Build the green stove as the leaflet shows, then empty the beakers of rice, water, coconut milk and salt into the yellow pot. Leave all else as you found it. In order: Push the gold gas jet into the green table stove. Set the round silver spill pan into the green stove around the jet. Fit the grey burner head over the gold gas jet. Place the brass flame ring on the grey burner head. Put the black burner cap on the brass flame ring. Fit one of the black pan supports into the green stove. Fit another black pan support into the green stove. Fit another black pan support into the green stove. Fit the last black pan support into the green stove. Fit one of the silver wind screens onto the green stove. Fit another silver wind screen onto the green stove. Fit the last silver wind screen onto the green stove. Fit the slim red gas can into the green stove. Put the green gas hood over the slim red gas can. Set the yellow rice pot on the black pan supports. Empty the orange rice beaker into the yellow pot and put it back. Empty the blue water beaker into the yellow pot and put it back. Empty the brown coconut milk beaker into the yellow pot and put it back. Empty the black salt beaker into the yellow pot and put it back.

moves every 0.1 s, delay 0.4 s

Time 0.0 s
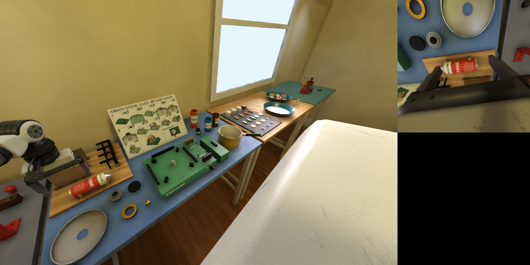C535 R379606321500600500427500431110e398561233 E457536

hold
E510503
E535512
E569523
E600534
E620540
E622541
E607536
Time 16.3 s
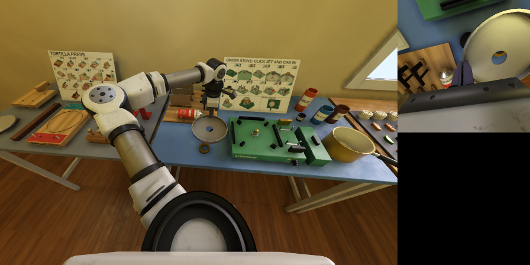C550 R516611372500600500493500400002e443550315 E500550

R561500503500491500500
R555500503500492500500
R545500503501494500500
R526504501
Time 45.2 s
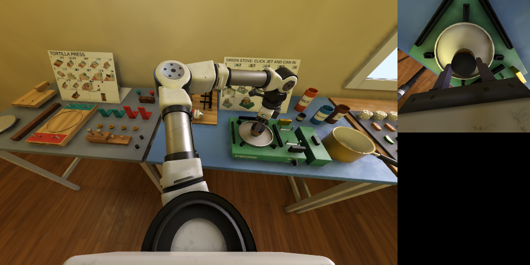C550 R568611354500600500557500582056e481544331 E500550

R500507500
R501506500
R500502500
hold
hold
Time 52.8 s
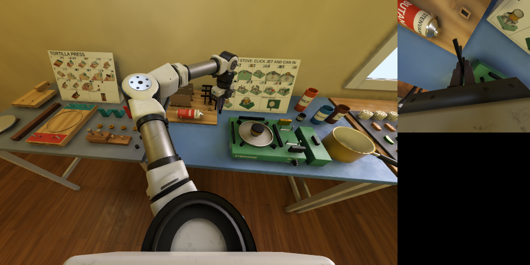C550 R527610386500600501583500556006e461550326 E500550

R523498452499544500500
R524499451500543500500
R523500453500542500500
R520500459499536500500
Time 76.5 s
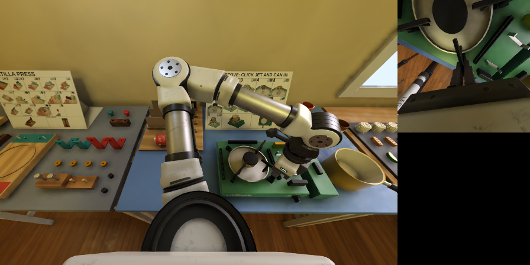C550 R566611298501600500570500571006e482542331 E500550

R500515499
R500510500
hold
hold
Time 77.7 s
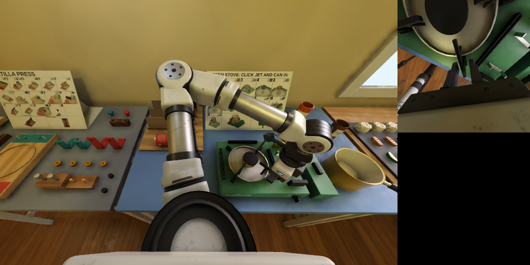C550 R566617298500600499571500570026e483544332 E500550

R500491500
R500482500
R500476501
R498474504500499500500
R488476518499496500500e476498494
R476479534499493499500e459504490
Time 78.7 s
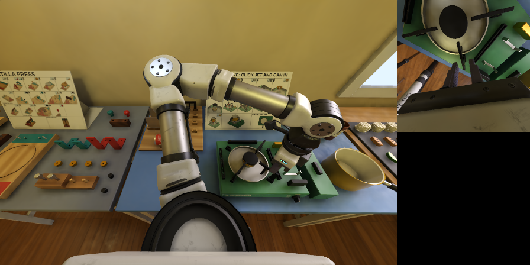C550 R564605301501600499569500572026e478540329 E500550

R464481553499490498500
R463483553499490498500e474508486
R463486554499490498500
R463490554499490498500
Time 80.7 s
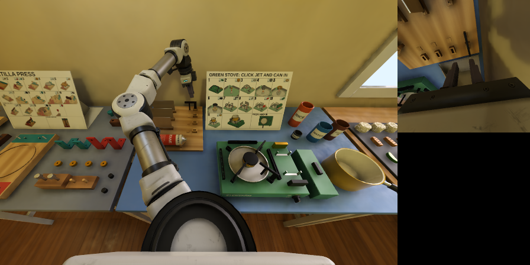C550 R488606409521598498503501600026e451561324 E500550

hold
hold
R510508500
R518515500
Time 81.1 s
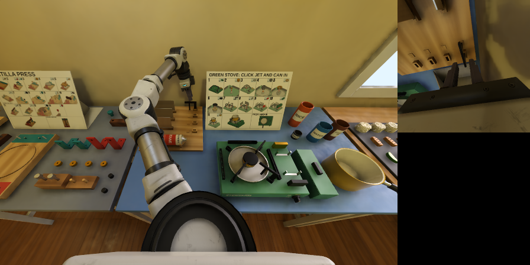C550 R487612412521598500500500600026e453565326 E500550

R518522500
R510523500
R504523499
R502520500500500499500
R500512500
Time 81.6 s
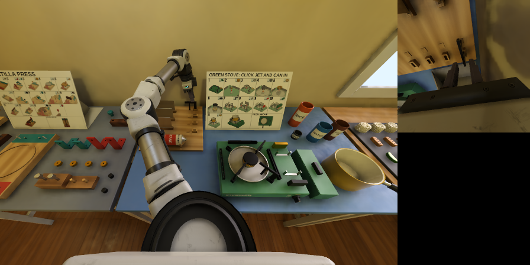C550 R490615412520598500500500600026e454567326 E500550

R500505500
hold
hold
R500500500500500500474
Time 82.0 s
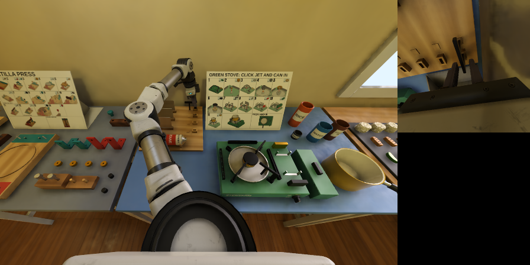C550 R493624412521598500500500600026e454571327 E500550

hold
hold
hold
hold
hold
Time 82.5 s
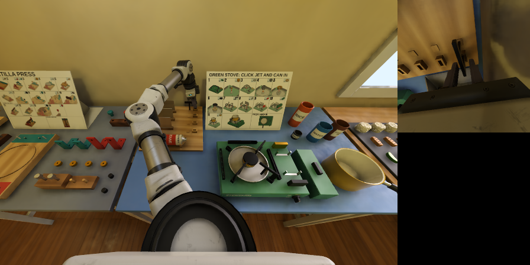C550 R493626412521598500500500600026e454572326 E500550

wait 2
R500488500
R500476500500502500500
R502465495500513500500
R505461490500525500500
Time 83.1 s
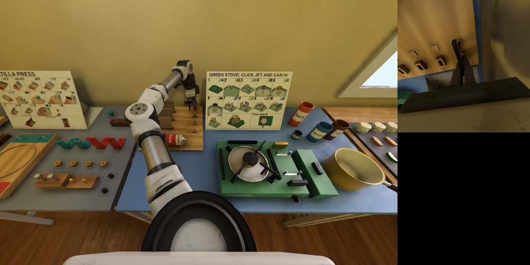C550 R493626412521598500500500600006e454572326 E500550

R506454486500535501500
R506449483500540501500
R507448480500543500500
R510453477499544500500
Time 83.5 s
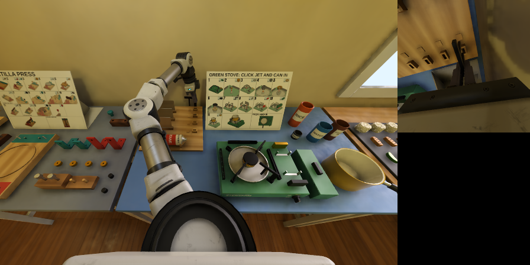C550 R494615411521598497513500599006e455568327 E500550

R511459474499543500500e508473497
R513465470500543500500e501470492
R514472465500544500500e495473489
R517479461499544500500e492481488
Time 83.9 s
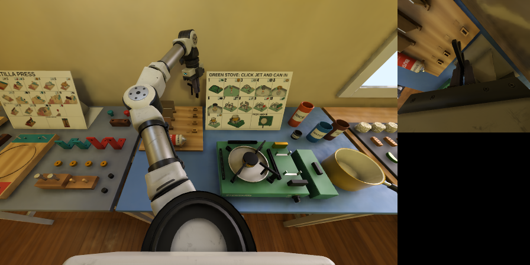C550 R497594403516598487566500575006e459558327 E500550

R519487457499543500500
R522493454500543500500
R523496451500543500500
R524498449499544500500e490489489
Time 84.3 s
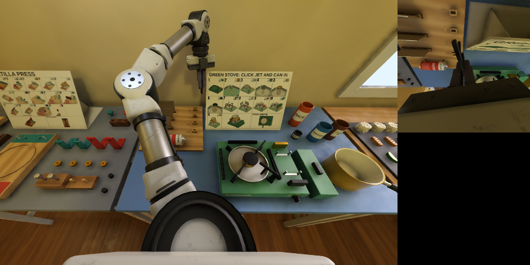C550 R502580390504598480598500521006e460546325 E500550

R525500449499544499500e493487490
R525500450499543499500
R525502452499543499500
R524506455500543499500
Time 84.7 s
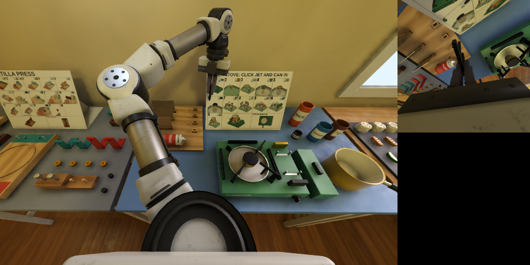C550 R512577370491598482591501459006e455542320 E500550

R521512460500543499500e501505503
R518517466500543500500e501499500
R515525473500543500500e501506503
R513532479499544499500
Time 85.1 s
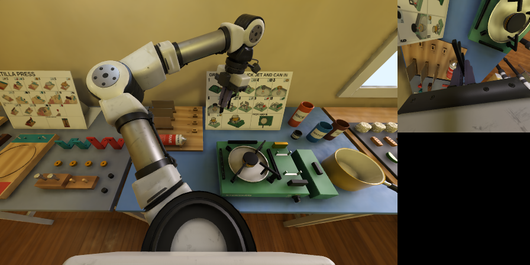C550 R522578350482598490549500413006e452539317 E500550

R510539486499544499500e496517505
R507544491500542499500e494513501
R504541495500536500500e493518502
R502535498500528499500
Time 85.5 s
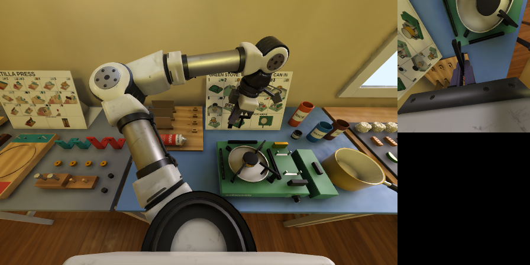C550 R529587336479598503487501401006e453540318 E500550

R501524500500515499500
R501515500500505500500
R500507500
R500502500
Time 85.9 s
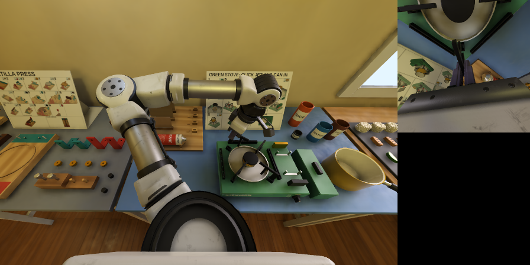C550 R531604333484598513436500423006e451547320 E500550

hold
hold
R500500499
R500501499
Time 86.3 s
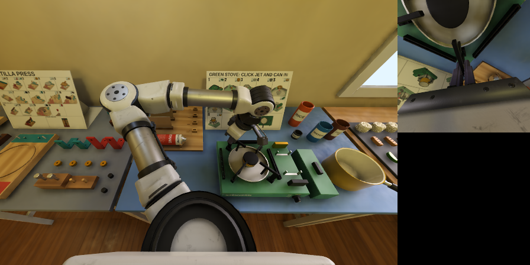C550 R531610333485598514429500429006e450552321 E500550

R500502499
R500502500
R500502500
hold
hold
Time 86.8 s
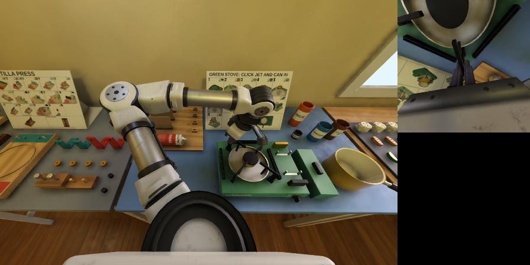C550 R531610333485598514430500429006e450552321 E500550

hold
R500503500499500499500
R500505499
R500504499
R500502499500501500500
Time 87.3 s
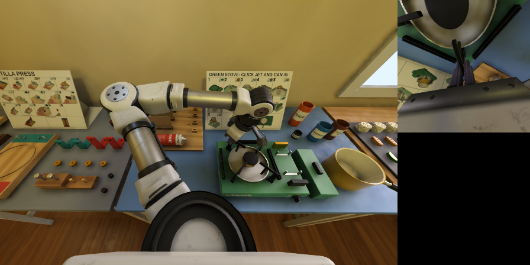C550 R531611333485598514430500429006e450553321 E500550

hold
hold
R500507499
R501513499
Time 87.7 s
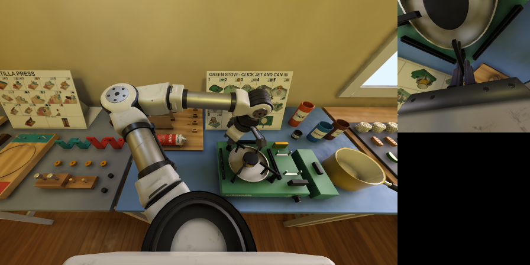C550 R531612333486598514430500429006e449554321 E500550

R501511499
hold
hold
R500500499499500500530
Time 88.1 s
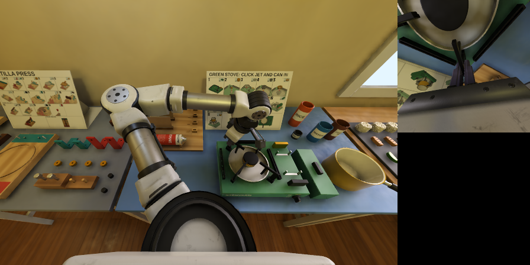C550 R531614333486598514429500429006e449554321 E500550

hold
hold
R500500499500500499500
R500500500
hold
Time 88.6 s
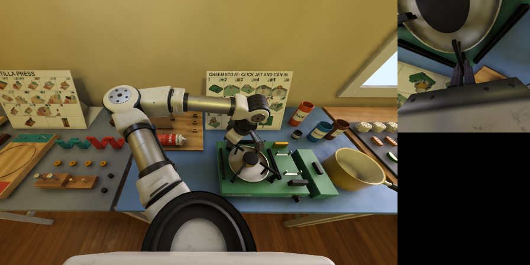C550 R531616333485598514429500429006e449555321 E500550

hold
hold
R500492500
R500483500
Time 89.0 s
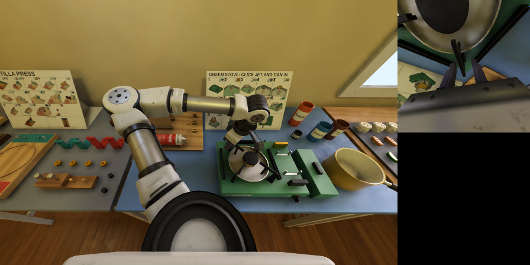C550 R531616333486598514429500429036e449556321 E500550

R500476500
R497474502500499500500
R481482510499494499500
R462492519498489498500
R448497526497486498500
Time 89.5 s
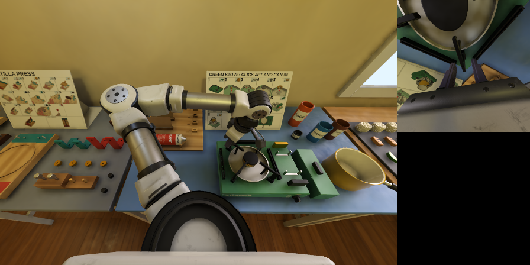C550 R531612333486598514429500430036e449554321 E500550

R443498528497485497500
R442500529498484497500e465515467
R442500529499483497500
R442500529498483497500
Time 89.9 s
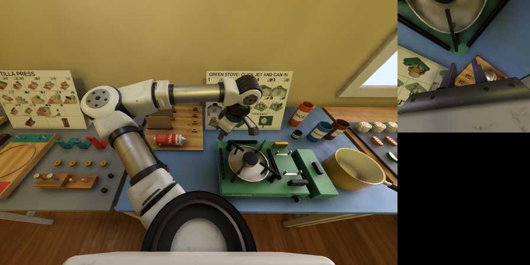C550 R521605338487599511437500422036e442552315 E500550

R441500529498484497500
R442501529499484497500
R442501529500484497500
R442500530500484497500
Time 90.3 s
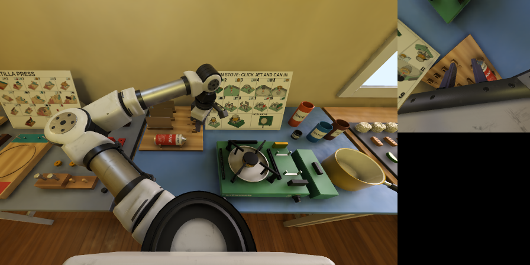C550 R496605350490599505457500410036e427558301 E500550

R443500529500484496500
R450501526500486497500
R459502521500488498500
R476505513500493499500
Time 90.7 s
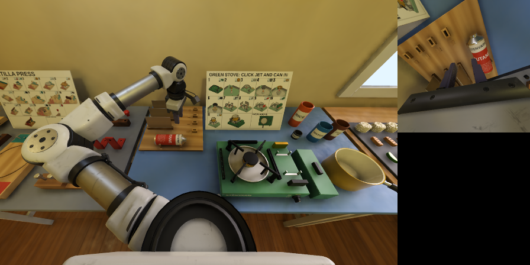C550 R471605362495600501480500402036e420561292 E500550

R492508505
R501506501
hold
hold
